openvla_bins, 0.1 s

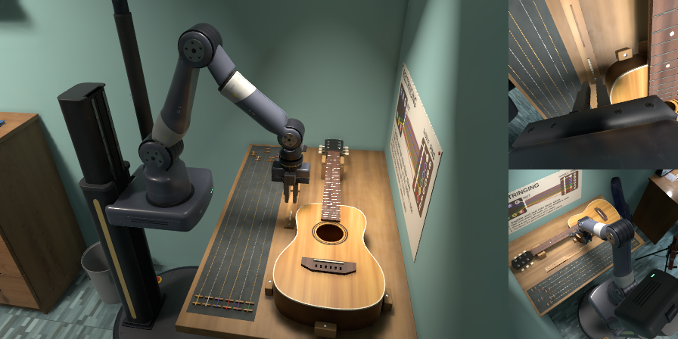R 114 89 1193, 5 85 53, 98 7 -19, 14. Base. Camera 816, -4 -84 -54

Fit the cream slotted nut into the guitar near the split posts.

129 135 135 127 128 128 32 128 128 128
